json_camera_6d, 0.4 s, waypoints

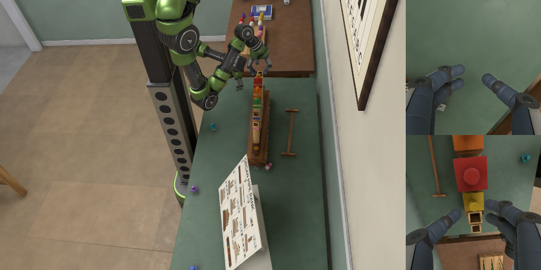R 279 -315 1712, 11 65 75, -98 -5 18, 34, tips 0 -27 146, 12 25 147, -12 25 147. L 213 -298 2087, 14 64 76, -19 -73 65, 25, tips 0 22 145, 12 -21 147, -12 -21 147. Base. Camera 1481, -14 -64 -76
{"right": {"position": [0.279, -0.315, 1.712], "rotation": [-0.151, 0.758, -0.634, -0.983, -0.047, 0.178], "gripper": 0.034, "thumb": [0.000, -0.027, 0.146], "index": [0.012, 0.025, 0.147], "middle": [-0.012, 0.025, 0.147]}, "left": {"position": [0.213, -0.298, 2.087], "rotation": [-0.972, 0.235, -0.013, -0.186, -0.735, 0.652], "gripper": 0.025, "thumb": [0.000, 0.022, 0.145], "index": [0.012, -0.021, 0.147], "middle": [-0.012, -0.021, 0.147]}, "base": [0.000, 0.000, 0.000]}

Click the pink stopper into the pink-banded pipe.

{"right": {"position": [0.278, -0.322, 1.704], "rotation": [-0.152, 0.757, -0.635, -0.983, -0.048, 0.177], "gripper": 0.034, "thumb": [0.000, -0.026, 0.146], "index": [0.012, 0.025, 0.146], "middle": [-0.012, 0.026, 0.146]}, "left": {"position": [0.213, -0.298, 2.087], "rotation": [-0.972, 0.234, -0.014, -0.186, -0.735, 0.653], "gripper": 0.026, "thumb": [0.000, 0.022, 0.145], "index": [0.012, -0.021, 0.147], "middle": [-0.012, -0.021, 0.147]}, "base": [0.000, 0.000, 0.000]}
